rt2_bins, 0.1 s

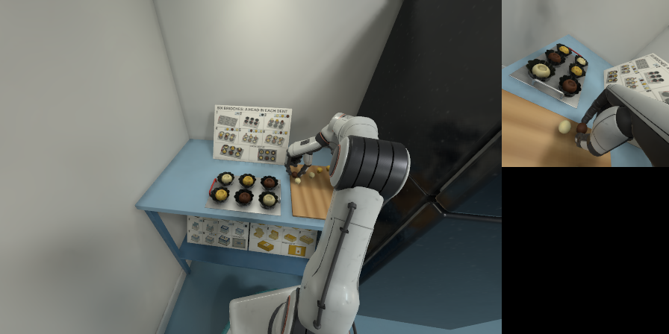R 600 -180 901, 0 1 -100, 46 89 1, 10, tips 21 44 177, 21 89 179, 9 61 106, -14 57 94, -31 56 85. Base. Head -10 39. Camera 26 140 1441, 76 -13 -63, -17 -98 0

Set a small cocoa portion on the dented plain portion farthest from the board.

0 128 128 128 128 128 128 255 129 130 128 129 126 128 128 128 126 128 128 126 128 128 126 128 128 128 128 128
